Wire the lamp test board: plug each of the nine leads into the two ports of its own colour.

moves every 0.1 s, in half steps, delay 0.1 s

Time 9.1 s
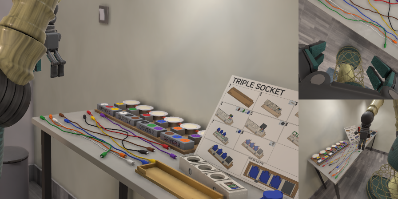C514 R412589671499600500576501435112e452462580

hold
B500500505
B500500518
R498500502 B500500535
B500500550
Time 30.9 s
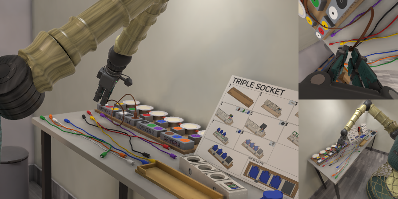C514 R459620720469583546468536412011e509501602

R571496446490476467500e498472466
R571498446492478469500e494472468
R571498446492478469500e494472470
R571500446492476469500
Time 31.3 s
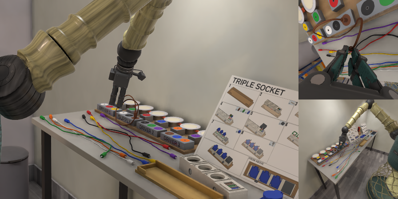C514 R474619709482591537493536407011e510496594

R571502446490476469500
R571504444490478467500e483470477
R571502446492478467500e481470477
R571504444492476469500e481470481
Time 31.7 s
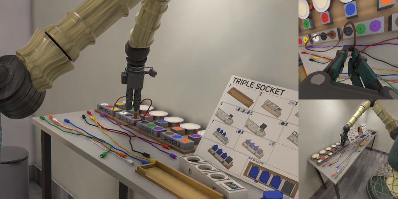C514 R490620697497596529516529406011e508490587

R571506444490476469500e479470485
R571508444490476467500e475470489
R569512444492476467500e470470496
R565518448492478469500e463468512
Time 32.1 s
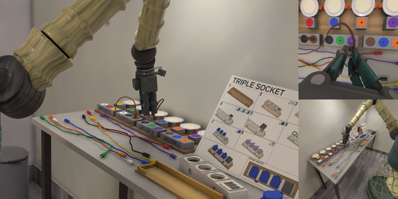C514 R506621685514596525538518409011e505484582

R553528455492478471500e456474532
R534538472493482476500e453482549
R515542487495486482500e458494560
R504532494497492488500e473502549
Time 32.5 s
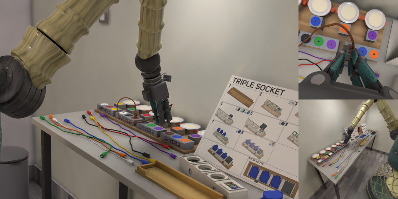C514 R517627676529593523554504416011e497479587

R500522498e490506527
Re499504510
hold
R498500500
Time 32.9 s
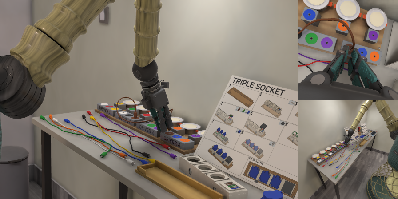C514 R518632675534591523557500418011e494480594

hold
hold
hold
R502502502
R502506502
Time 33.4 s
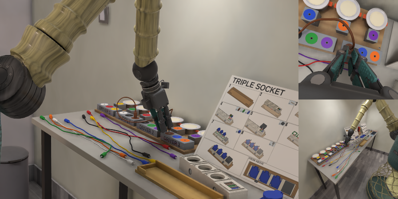C514 R518632675533591523557500418011e494480594

R502512502
R502514500
R500516500
R498520500
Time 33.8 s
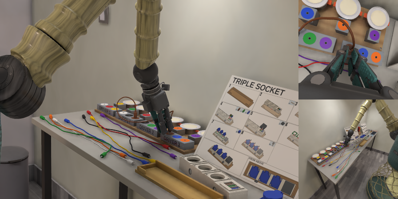C514 R518634676534591523557500418011e494481595

R498524500
R500528500
R500528500
hold
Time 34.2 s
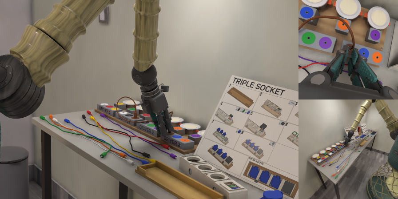C514 R518636676535590524557500418011e494482598

hold
R500506498
R500498498
R500496500
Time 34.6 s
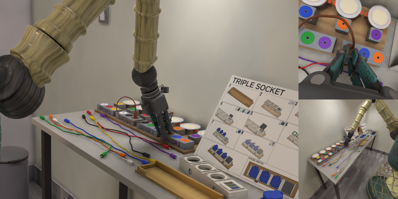C514 R518636676535591524557500418011e494482598

R498496500
hold
hold
R498496500500500500516
